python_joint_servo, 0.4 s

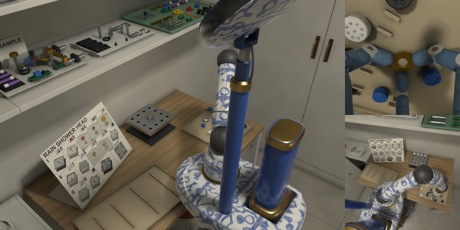R joints 57 46 -8 106 12 28 -71, 268 -401 5, 0 0 -100, 100 -3 0, 28, tips 0 -22 133, 19 11 133, -19 11 133. Torso joints 578. Base. Camera -408 829 1118, 53 -61 -59, -76 -65 -2
arm.servo_j([0.991, 0.811, -0.132, 1.847, 0.208, 0.496, -1.233])
arm.gripper.move(0.028)
arm.move_thumb(0.000, -0.022, 0.133)
arm.move_index(0.019, 0.011, 0.133)
arm.move_middle(-0.019, 0.011, 0.133)
torso.move(0.578)
base.move(0.000, 0.000, 0.000)

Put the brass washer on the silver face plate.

arm.servo_j([0.989, 0.804, -0.133, 1.850, 0.207, 0.500, -1.232])
arm.gripper.move(0.013)
arm.move_thumb(0.000, -0.020, 0.131)
arm.move_index(0.015, 0.008, 0.130)
arm.move_middle(-0.015, 0.009, 0.130)
